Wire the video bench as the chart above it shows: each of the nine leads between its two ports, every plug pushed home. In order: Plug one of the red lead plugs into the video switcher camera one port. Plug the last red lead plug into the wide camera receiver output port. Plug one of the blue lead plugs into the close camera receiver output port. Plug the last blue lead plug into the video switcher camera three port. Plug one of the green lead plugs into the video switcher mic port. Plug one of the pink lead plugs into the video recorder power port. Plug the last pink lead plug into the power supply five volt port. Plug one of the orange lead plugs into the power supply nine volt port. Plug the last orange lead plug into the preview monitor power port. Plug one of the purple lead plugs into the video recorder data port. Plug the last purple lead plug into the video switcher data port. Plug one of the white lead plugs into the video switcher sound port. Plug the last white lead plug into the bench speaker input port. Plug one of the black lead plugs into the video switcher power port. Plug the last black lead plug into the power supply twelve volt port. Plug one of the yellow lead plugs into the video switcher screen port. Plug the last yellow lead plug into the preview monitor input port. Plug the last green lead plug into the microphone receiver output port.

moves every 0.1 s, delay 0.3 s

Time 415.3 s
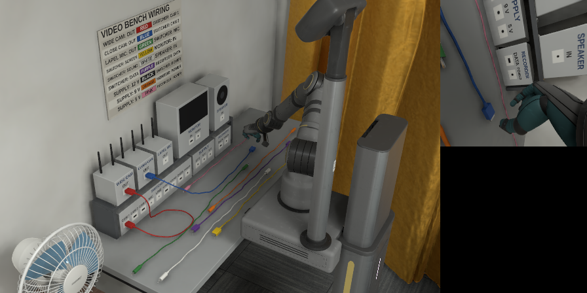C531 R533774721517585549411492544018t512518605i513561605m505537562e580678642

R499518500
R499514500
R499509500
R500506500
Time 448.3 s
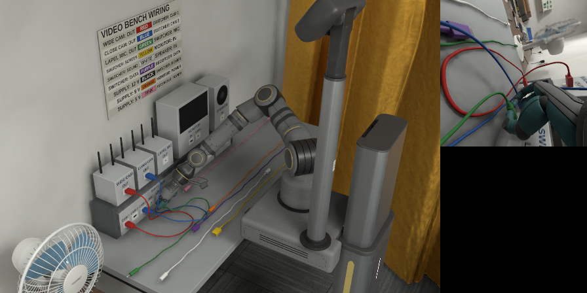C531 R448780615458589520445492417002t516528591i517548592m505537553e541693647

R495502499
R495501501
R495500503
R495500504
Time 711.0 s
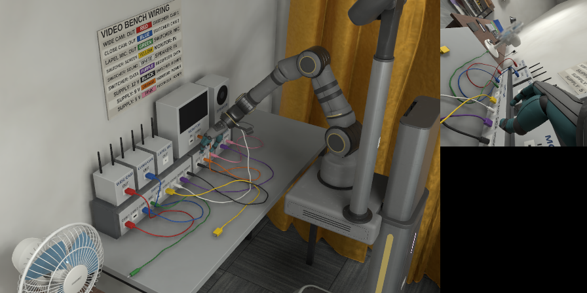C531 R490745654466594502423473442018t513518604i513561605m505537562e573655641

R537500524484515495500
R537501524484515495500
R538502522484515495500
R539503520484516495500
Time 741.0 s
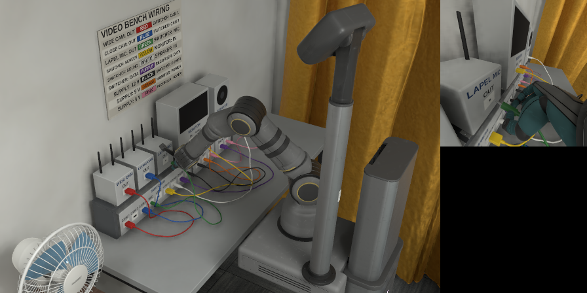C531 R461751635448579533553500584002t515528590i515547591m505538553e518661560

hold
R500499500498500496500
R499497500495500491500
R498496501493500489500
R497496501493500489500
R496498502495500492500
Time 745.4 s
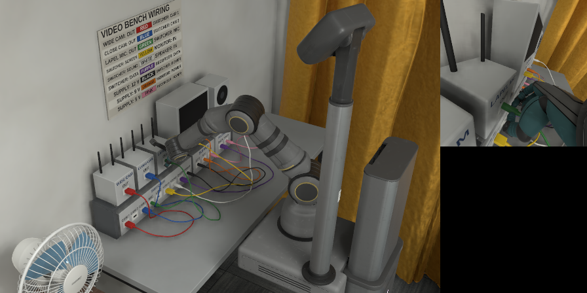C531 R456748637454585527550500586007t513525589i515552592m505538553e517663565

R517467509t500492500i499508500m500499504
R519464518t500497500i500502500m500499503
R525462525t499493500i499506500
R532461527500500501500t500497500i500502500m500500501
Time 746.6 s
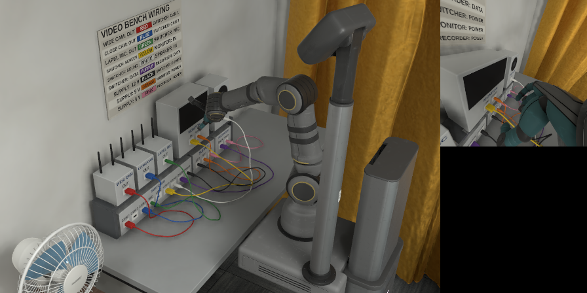C531 R489715647453584527550500587032t513509592i513570593m505536562e550646562

R538491493
R526494496
R513497498
R505498500500500499500
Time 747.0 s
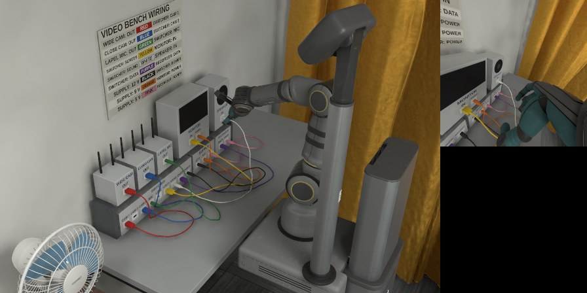C531 R509709644453584527550500587032t513508592i513570593m505536562e569645555

hold
hold
hold
hold
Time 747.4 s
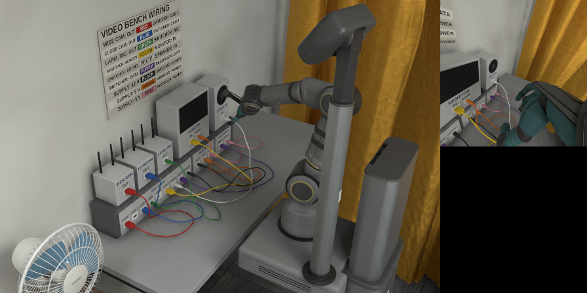C531 R514708643453584527550500587032t513508592i513570593m505536562e576646553

hold
hold
hold
hold
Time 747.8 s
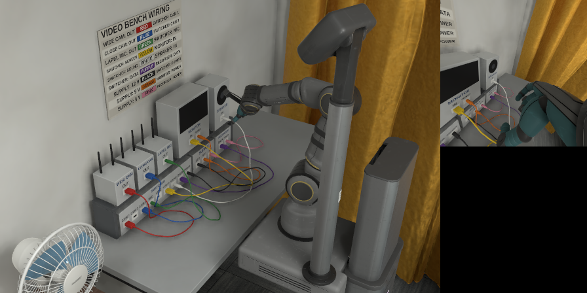C531 R514708644454584527550500587032t513508592i513570593m505536562e576646553

hold
hold
hold
hold
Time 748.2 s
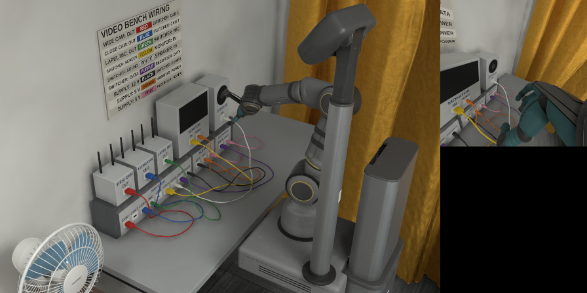C531 R514708644454584527550500587032t513508592i513570593m505536562e576646553

done
